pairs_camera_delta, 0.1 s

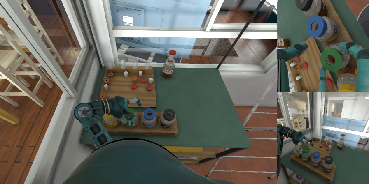R -29 92 657, 52 27 81, -74 61 27, 83, tips 0 -49 152, 43 25 153, -43 25 152. Base. Head -8 55. Camera 761, 0 -57 -82

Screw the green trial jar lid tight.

position x=-3 y=-1 z=+1 rotation rx=+0.0 ry=-4.9 rz=-7.1 grip=-15 thumb thumb_x=+0 thumb_y=+4 thumb_z=-1 index index_x=-6 index_y=-3 index_z=-1 middle middle_x=+6 middle_y=-4 middle_z=-1 | base forward=+0 left=+0 turn_left=+0.0 | head pan=+0.2 tilt=+0.0
